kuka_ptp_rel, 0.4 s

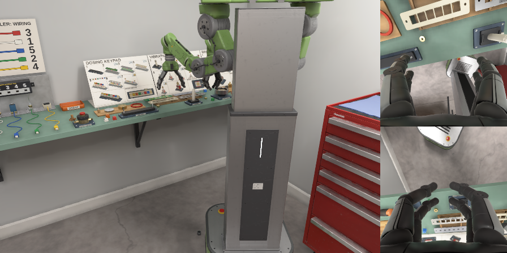R joints -52 8 60 45 119 149 55, 381 189 972, 0 0 -100, -44 90 0, 23, tips 18 -19 146, 18 20 147, -18 19 147, -18 -19 147. L joints 39 -34 92 58 69 -158 136, 353 430 988, 0 0 -100, 29 -96 0, 126, tips 18 74 147, 18 -74 147, -18 -74 147, -18 74 147. Torso joints 747. Base. Camera -1317 284 1407, 93 2 -38, 2 -100 -1

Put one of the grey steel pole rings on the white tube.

R: PTP_REL {A1 -1.22, A2 -0.55, A3 0.80, A4 0.10, A5 -1.04, A6 0.57, A7 0.53}
L: PTP_REL {A1 1.58, A2 -1.16, A3 0.36, A4 1.09, A5 0.79, A6 -0.27, A7 -1.09}
SET_base({forward -21.8, left 11.3, turn_left 3.86})
